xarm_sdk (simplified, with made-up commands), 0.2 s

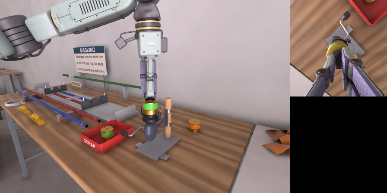R 713 -147 202, 0 0 -100, 78 63 0, 10. Camera 345 -373 309, 80 53 -28, 54 -84 -3
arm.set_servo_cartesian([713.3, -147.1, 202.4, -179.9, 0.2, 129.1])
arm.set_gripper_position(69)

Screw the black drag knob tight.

arm.set_servo_cartesian([713.3, -147.1, 202.4, -179.8, 0.2, 128.8])
arm.set_gripper_position(56)
